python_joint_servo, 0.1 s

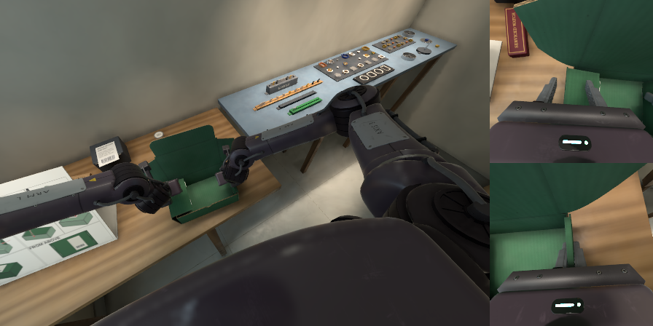R joints 75 36 -112 101 -45 -41 -36, 500 -126 31, 46 0 -89, 0 -100 0, 9. L joints 83 33 -114 108 -52 -46 -24, 508 103 92, 56 0 -83, 1 -100 1, 56. Torso joints 795. Base. Camera 121 -30 695, 52 -23 -82, -41 -91 0
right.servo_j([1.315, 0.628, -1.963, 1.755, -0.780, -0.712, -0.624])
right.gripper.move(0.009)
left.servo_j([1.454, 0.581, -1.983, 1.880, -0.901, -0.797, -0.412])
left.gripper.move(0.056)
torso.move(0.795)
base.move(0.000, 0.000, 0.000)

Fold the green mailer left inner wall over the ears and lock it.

right.servo_j([1.315, 0.627, -1.964, 1.753, -0.779, -0.709, -0.626])
right.gripper.move(0.000)
left.servo_j([1.418, 0.554, -1.990, 1.821, -0.880, -0.759, -0.436])
left.gripper.move(0.026)
